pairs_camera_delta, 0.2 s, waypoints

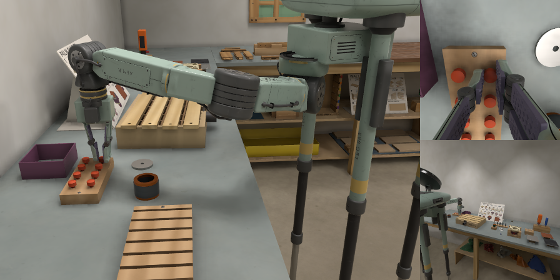R -279 35 989, 2 93 38, 100 -3 4, 16. Base. Camera 455, -1 -93 -38

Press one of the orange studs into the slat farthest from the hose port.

position x=+0 y=-10 z=-4 grip=-15 | base forward=+0 left=+0 turn_left=+0.0
